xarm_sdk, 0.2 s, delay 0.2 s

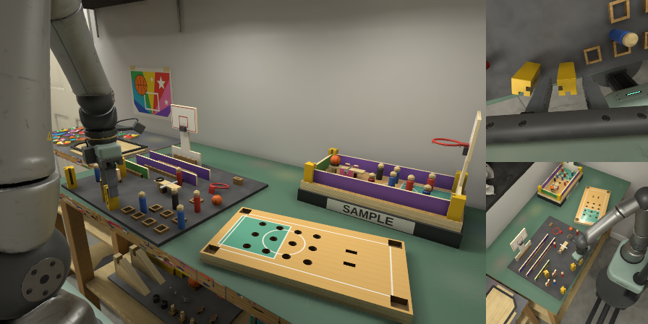R 307 261 913, 0 0 -100, -23 -97 0, 42. Base. Camera -36 -403 1221, 76 56 -33, 60 -80 1
arm.set_servo_cartesian([306.8, 260.7, 913.2, 179.9, 0.0, -13.5])
arm.set_gripper_position(323)
base.move(0.0, 0.0, 0.0)

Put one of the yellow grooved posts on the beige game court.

arm.set_servo_cartesian([306.9, 260.8, 904.6, 179.9, -0.1, -13.5])
